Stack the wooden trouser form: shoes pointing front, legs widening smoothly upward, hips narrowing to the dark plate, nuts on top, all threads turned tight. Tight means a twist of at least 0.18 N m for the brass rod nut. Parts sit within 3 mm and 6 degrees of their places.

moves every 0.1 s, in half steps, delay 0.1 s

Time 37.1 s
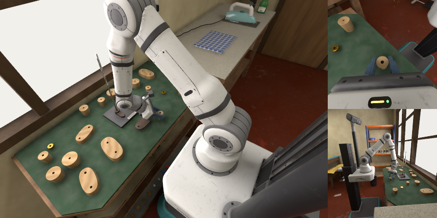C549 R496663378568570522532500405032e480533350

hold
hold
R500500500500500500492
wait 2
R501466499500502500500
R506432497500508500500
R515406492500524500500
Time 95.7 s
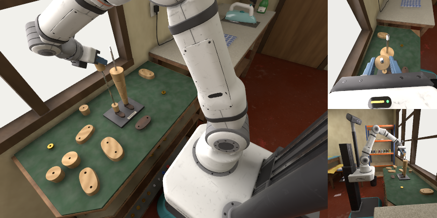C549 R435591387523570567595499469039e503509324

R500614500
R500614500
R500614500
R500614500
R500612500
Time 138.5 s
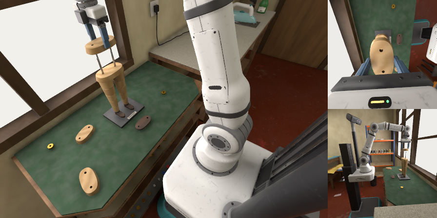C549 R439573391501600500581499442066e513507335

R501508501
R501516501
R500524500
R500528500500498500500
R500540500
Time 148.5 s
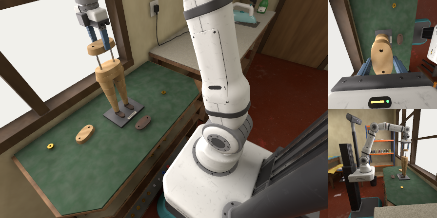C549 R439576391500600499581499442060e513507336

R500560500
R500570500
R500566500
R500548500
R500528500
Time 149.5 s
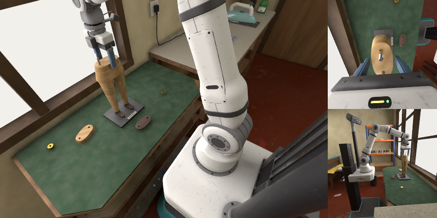C549 R439594391500600499581499442077e510509338

hold
R500500500
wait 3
R501464499
R500430497501500499495
R496408493
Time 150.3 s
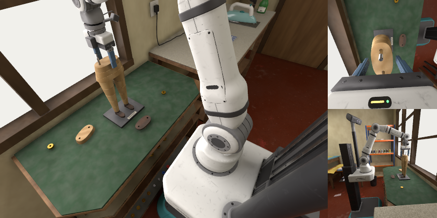C549 R439593391501600499581499442077e511508337

R488420483
R471474464501498499500
R457530443503496497500
R451570432504494496500
R451578435506494497500
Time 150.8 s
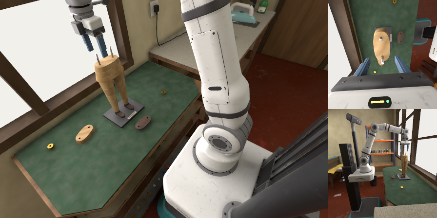C549 R434581384502600501582499443072e510508334

R453580436504494498500
R453580436504494498500
R453584439501494499500
R453586445501494499500
R456590451500494500500
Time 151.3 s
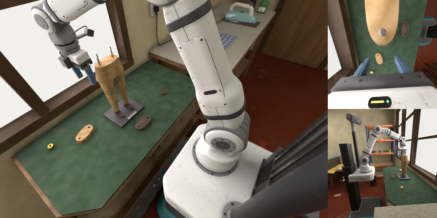C549 R422601369504600505585499447072e500511331

R457592455500492500500
R458596460499492501500
R456598465499490501500
R459602470497490503500
R461602474496488504500
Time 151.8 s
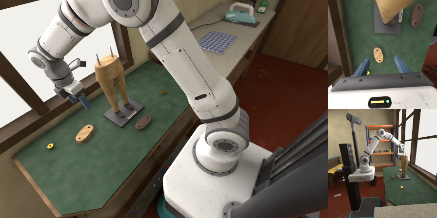C549 R411625358504600505588499453072e486520330

R464602480494490503500
R466602484494490503500
R470592485494490503500
R476572488494492503500
R487540493
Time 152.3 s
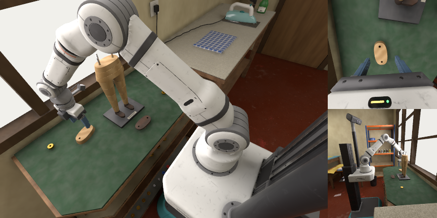C549 R402650353502600501592499462072e472534332

R496514499499498501500
hold
hold
hold
R500524500
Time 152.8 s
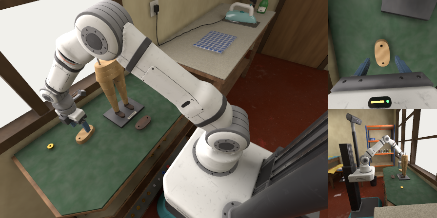C549 R401656352501600500593499464072e469537333

R501548499
R501562499
R500554500501500501475
R500534500501500501500
R500516500
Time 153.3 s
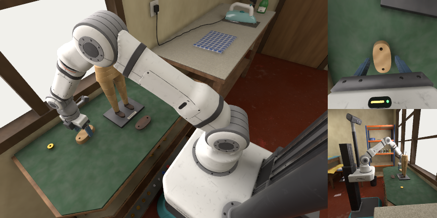C549 R401666352501600500593499464072e465542334

hold
R500500500
hold
hold
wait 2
R501466501
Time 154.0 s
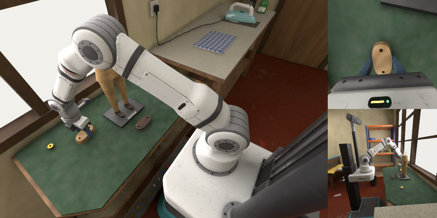C549 R401668352501600500593499464055e464544334

R503430506
R506398520500504500500
R514394535500506500500
R514392549500508500500
R517392555500510500500
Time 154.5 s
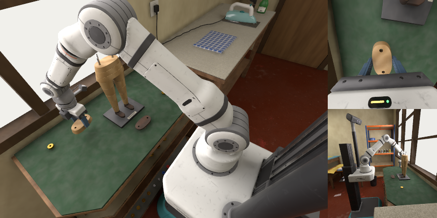C549 R402649356500600500592500461055e471534334

R519392556500510500500
R519392556499510499500
R519392556500510497500
R519394556501510499500
R519394556500510500500
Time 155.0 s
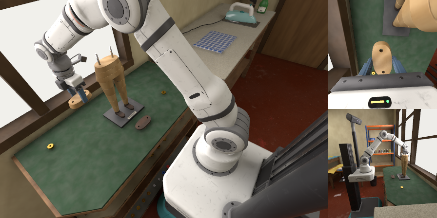C549 R407622370501600500588499453055e483524337

R519394556500510500500
R520392557500510500500
R523394554500510500500
R529394551500508500500
R540396548501508499500
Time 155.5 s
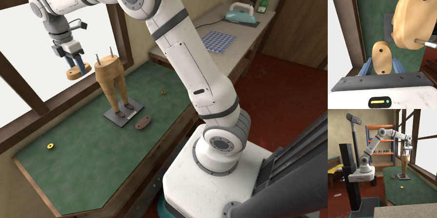C549 R412595384500600500584499446055e491519340

R555404541501508499500
R572410529500506500500
R588430514
R598450501
R585482494
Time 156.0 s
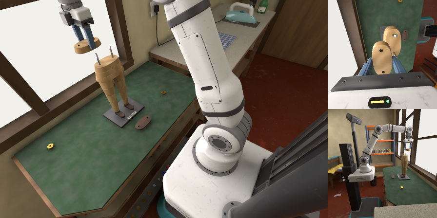C549 R428574392500600500581500442055e503512340

R562504495
R530514498
hold
hold
R500500500
hold
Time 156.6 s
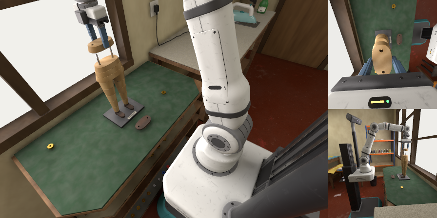C549 R439574391501600500581499442055e513507335

R500504500
R500512500
R500520500
R501524499
R500528500
R500538500
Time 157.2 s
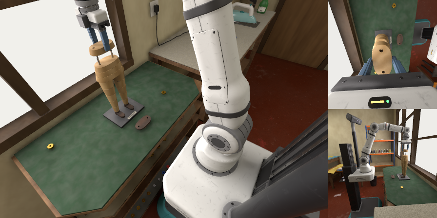C549 R439577391501600500581499442055e513507336

R500546500
R500546500
R500538500
R500524500
R500510500500502500517
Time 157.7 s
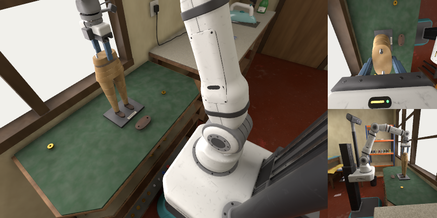C549 R439587391501600500581499442055e511508337

R500502500
hold
hold
hold
hold
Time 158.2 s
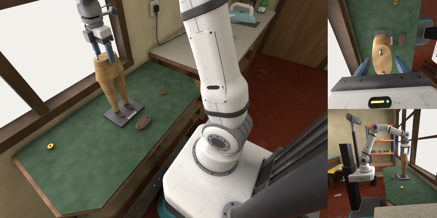C549 R439589391501600500581499441072e511508337

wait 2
R501462499
R507426496500498500495
R529414481503498500500
R557436463
R579478448503498497500
